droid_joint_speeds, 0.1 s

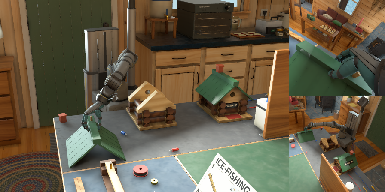R joints 4 53 -46 60 4 51 82, 575 -342 910, 30 -8 -95, -25 -97 0, 31, tips 13 17 105, 17 61 106, 4 61 105. Torso joints 453. Base. Camera 1862 -817 1573, -81 46 -35, 49 87 0

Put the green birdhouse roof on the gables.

[0.00, 0.00, 0.00, 0.00, 0.00, 0.00, 0.00, 0.82, 0.001, 0.036, -0.008, 0.000, 0.013, -0.009, 0.000, 0.025, -0.008, 0.000, 0.000, 0.000, 0.00]
